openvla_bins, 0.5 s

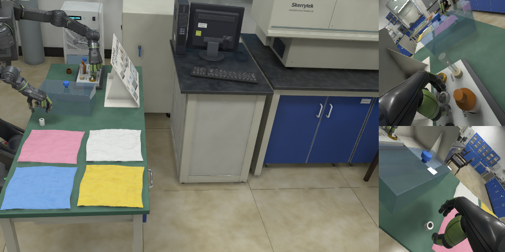R -723 -80 1884, -10 84 54, 97 -5 25, 50, tips 15 14 124, 24 79 125, 6 79 125, -10 40 66, -22 39 59. L -579 -318 2341, -9 83 55, -28 -55 79, 40, tips 15 -19 125, 24 -73 125, 6 -74 125, -9 -41 62, -21 -39 56. Base. Camera 1918, 9 -83 -55

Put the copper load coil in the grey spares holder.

128 128 128 128 128 128 132 128 128 128 128 128 128 128 128 128 128 128 128 128 128 128 129 119 122 128 128 128 103 128 126 128 128 128 128 128 128 128 128 128 130 128 128 129 128 128 128
